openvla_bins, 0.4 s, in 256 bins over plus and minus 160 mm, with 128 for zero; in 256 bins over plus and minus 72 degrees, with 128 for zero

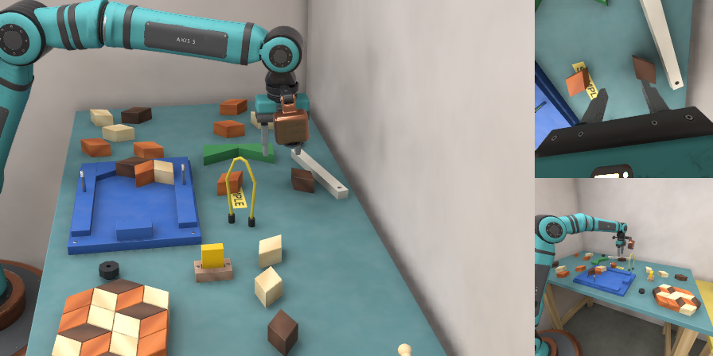R 31 -63 1621, 0 90 44, 99 -5 10, 59. Base. Camera 757, 0 -90 -44

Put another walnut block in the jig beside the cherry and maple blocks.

146 136 134 128 128 128 138 128 128 128
